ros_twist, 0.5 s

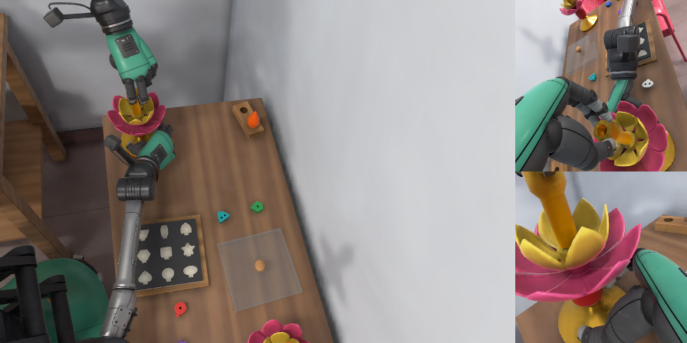R 471 273 833, -20 72 -66, 93 36 11, 57, tips 17 10 125, 24 81 125, 7 82 125, -10 41 61, -21 40 56. L 466 284 994, 0 1 -100, -21 98 1, 18, tips 15 -30 124, 24 -62 125, 6 -64 125, -10 -42 56, -22 -42 51. Base. Camera 413 -317 1741, 28 40 -87, 92 -37 13

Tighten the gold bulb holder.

right_twist: {linear: {x: 0.000, y: 0.000, z: 0.000}, angular: {x: 0.00, y: 0.00, z: 0.00}}
right_gripper: {position: 0.042}
right_thumb: {thumb_x: 0.000, thumb_y: -0.004, thumb_z: -0.001}
right_index: {index_x: 0.000, index_y: 0.000, index_z: 0.000}
right_middle: {middle_x: 0.000, middle_y: 0.000, middle_z: 0.000}
right_ring: {ring_x: 0.000, ring_y: 0.002, ring_z: -0.002}
right_little: {little_x: -0.001, little_y: 0.002, little_z: -0.003}
left_twist: {linear: {x: 0.001, y: -0.004, z: 0.000}, angular: {x: 0.00, y: 0.00, z: -0.20}}
left_gripper: {position: 0.021}
left_thumb: {thumb_x: -0.004, thumb_y: 0.033, thumb_z: 0.010}
left_index: {index_x: 0.004, index_y: -0.020, index_z: 0.005}
left_middle: {middle_x: 0.002, middle_y: -0.019, middle_z: 0.005}
left_ring: {ring_x: 0.000, ring_y: 0.000, ring_z: 0.000}
left_little: {little_x: 0.000, little_y: 0.000, little_z: 0.000}
cmd_vel: {linear: {x: 0.000, y: 0.000}, angular: {z: 0.002}}
